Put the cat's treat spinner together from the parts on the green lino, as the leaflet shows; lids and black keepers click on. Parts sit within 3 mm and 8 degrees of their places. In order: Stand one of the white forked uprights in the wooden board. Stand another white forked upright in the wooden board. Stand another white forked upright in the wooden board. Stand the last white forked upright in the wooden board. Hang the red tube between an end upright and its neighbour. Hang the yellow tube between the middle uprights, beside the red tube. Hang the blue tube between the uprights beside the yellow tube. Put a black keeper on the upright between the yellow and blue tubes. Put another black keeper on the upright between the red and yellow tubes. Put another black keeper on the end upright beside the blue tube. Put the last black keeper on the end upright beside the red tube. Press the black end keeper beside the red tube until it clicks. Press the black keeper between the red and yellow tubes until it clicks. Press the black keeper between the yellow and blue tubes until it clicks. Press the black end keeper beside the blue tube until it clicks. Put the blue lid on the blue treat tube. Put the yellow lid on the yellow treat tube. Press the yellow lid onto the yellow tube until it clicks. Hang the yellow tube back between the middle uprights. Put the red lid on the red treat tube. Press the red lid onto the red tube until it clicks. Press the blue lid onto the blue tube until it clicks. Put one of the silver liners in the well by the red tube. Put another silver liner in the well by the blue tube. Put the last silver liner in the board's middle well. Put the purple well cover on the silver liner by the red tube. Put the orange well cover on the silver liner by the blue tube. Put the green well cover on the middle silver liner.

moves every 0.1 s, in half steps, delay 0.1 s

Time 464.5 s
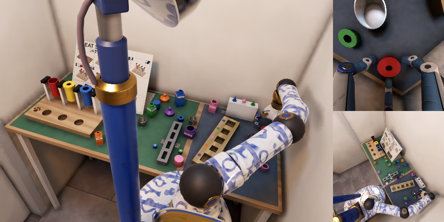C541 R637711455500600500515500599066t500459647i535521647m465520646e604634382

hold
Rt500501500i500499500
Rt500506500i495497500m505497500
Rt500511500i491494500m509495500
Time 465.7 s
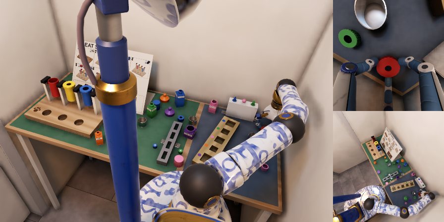C541 R637711455500600500515500599050t500466646i529516645m472516646e604634382

R500486502
R496468501
R478444500
R457430497
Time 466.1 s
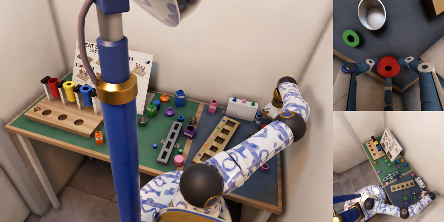C541 R636707455500600500515500599050t500467646i529516646m472516646e604632381

R426430495500502500500
R403440493
R389446491500504502500
R387448492502504502500
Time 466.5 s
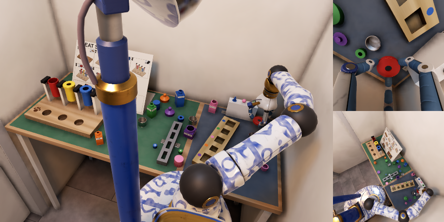C541 R620693454501600501516499599050t500467646i529516646m472516646e604620376

R385450492502504502500
R385450492502504502500
R385450494
R387450494500504502500
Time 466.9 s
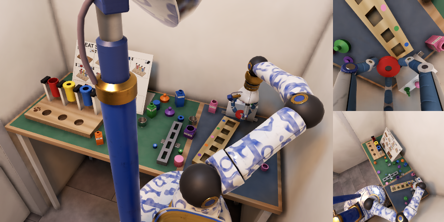C541 R594681453502600503519497598050t500467646i529516646m472516646e599604371

R385448494500504502500
R385448494502504502500m507497498
R385448494
R385450494500502502500
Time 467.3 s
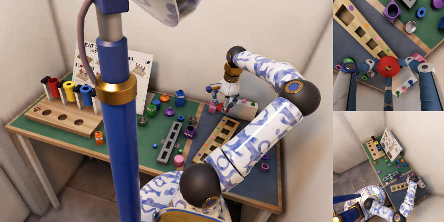C541 R573672452502600505522495598050t500467646i529516646m472516646e594597372

R389452493500504502500
R397454494
R416462495
R438472497500500502500
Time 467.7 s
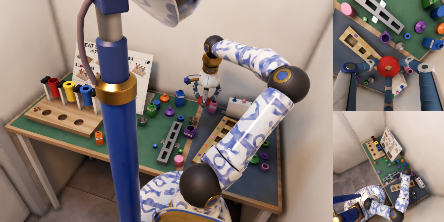C541 R550661451502600505524495597050t500467646i529516646m472516646e583587375

R469484497
R489494498
hold
hold
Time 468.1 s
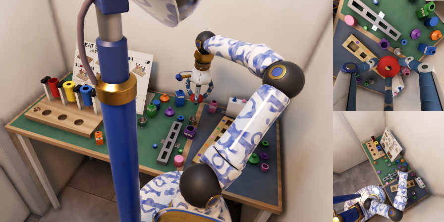C541 R546659450501600505524494597050t500467646i529516646m472516646e581586375

hold
hold
Ri493497499 B500502500
B500507500
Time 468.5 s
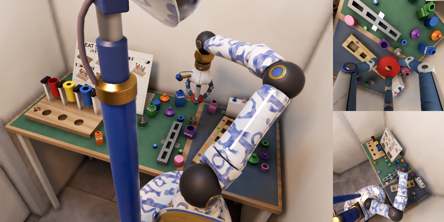C541 R546659450501600505524495597050t500467646i529517646m472516646e581586375

B500512499
B500517499
Ri493496498 B500522499
B500527499
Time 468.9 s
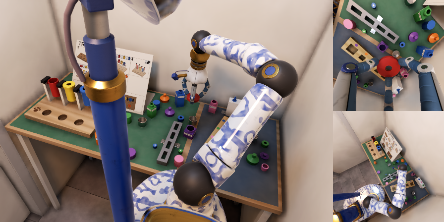C541 R540659452501600505524495597050t500467646i529517646m472517646e575586377

B500531498
B500535498
B500539498
B499543498
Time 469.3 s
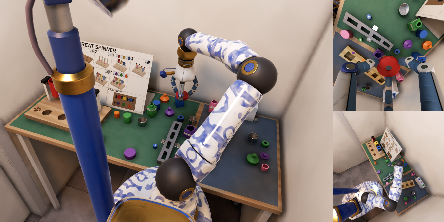C541 R528660455501600505524495597050t500467646i529517646m472517646e565586379

B499547498
B500550498
B500553497
B500555497
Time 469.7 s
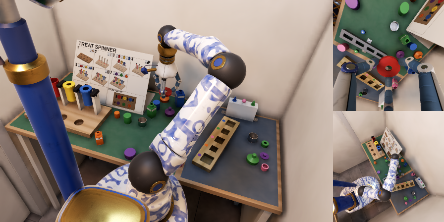C541 R507660461501600505525495597050t500467646i529517646m472517646e542586386

B500557497
B500558497
B500560497
B500560497
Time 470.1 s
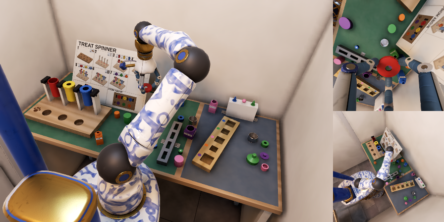C541 R488660467501600505526495596050t500467646i529517646m472517646e525586390

B500561497
B499561497
B499561497
B500559497
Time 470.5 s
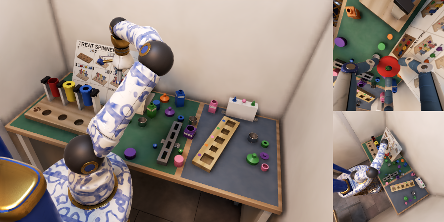C541 R462660475501600505527495596050t500467646i529517646m472517646e495586399

B500557497
B500556498
B500554498
Rm507498499 B500551497
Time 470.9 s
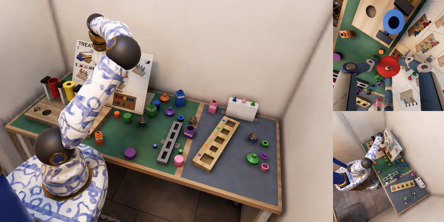C541 R440659481501600505527494596050t500467646i529517646m472517646e473586405

B500548497
B499545498
B499541498
B500538498
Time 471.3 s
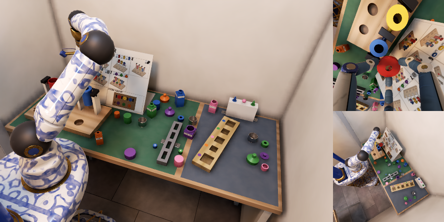C541 R423660487502600505528495596050t500467646i529517646m472517646e455586410

B500534498
B500529499
B500524499
B500519499
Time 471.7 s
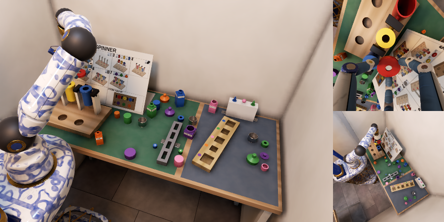C541 R413659490502600505528495596050t500467646i529517646m472517646e446586413

B500514499
B500509500
B500505500
hold
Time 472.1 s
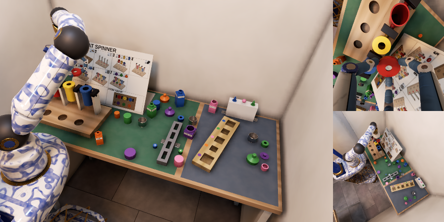C541 R408660492502600505529495596050t500467646i529517646m472517646e440586415

Ri492496498m507496498
hold
hold
hold
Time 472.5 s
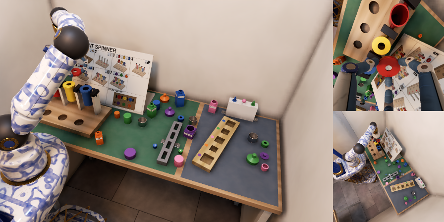C541 R408660492501600505529495596050t500467646i529517646m472517646e440586415

hold
hold
R482502499
R459506499502502500500
